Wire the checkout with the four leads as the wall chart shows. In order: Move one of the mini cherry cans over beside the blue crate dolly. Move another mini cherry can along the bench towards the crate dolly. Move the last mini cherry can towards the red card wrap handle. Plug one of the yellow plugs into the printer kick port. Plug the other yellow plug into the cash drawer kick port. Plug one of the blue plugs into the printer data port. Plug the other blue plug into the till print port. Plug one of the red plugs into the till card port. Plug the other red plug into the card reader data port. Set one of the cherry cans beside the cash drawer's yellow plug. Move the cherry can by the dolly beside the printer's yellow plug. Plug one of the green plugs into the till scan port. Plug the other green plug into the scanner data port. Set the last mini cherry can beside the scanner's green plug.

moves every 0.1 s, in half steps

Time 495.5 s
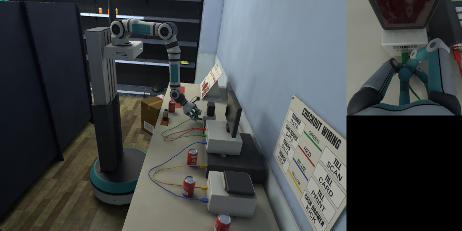C528 R556682587571569489437558448017t500516620i519490606m505511634r513483589l491499633e494539601

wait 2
R529498493
hold
R529498493
R526498493
R522498495
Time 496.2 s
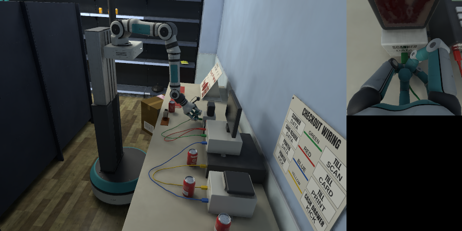C528 R556682586572569489437558448017t500516620i519490606m505510633r513483589l491499632e494539601

R515500497
R510500498
R504502498
R500502500
R494500501
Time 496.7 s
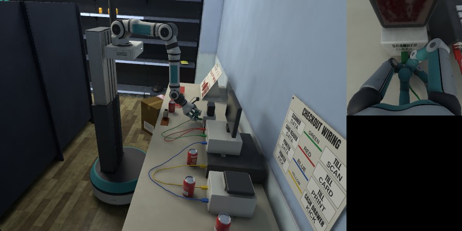C528 R555683586572568489437558448016t500516621i519490606m506508633r513483588l493497633e494540601

R496500502m490491491l511505491
Rl510506491
R497498500
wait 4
R496498502
hold
hold
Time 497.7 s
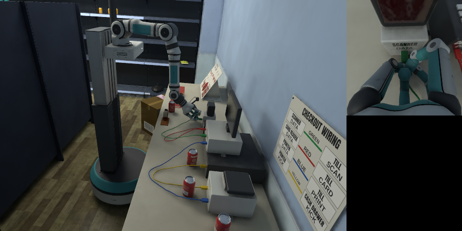C528 R555683587572568489437558448016t500516621i519490606m507507634r513483589l493497633e494540601

Rm505507499l492497500
Rl492498500
Rm504507499l492498500
Rm508514508l485496508
Rm509514508l484495508
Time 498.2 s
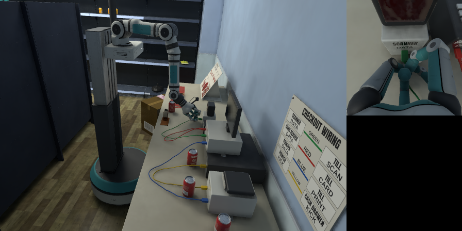C528 R554683587572568489437558448024t500515622i519490606m514518637r513482589l481494637e494540601

Rm508512507l484495508
Rm505508505l488496506
Rm503505504l492498505
Rm502503504l494498504
Rm502503503l496499503
hold
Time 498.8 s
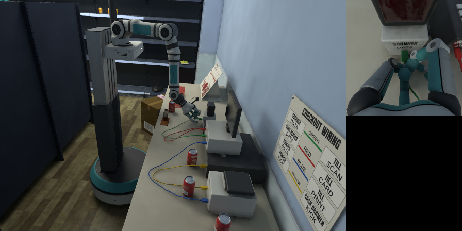C528 R555683587572568489437558448033t500515622i519490606m522530645r513482589l465488645e494540601

hold
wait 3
R500498500
hold
hold
hold
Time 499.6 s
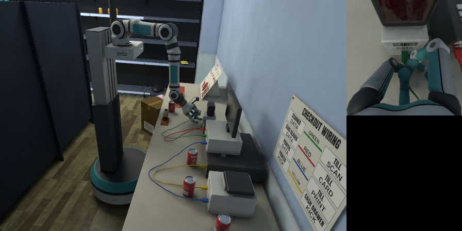C528 R555683587572568489437558448034t500515622i519490606m523531646r513482589l463488647e494540601

R483478502
R468454505
R466430506
R471418507502502501500
R470412514504504501500
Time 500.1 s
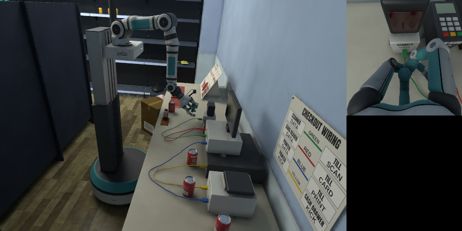C528 R548667588572569489437558449034t500515622i519490606m523531646r513482589l463488647e492526600

R463418526504508501500
R446446546507514504500
R429476561510518503500
R421494567509518505500
R421498567508518506500
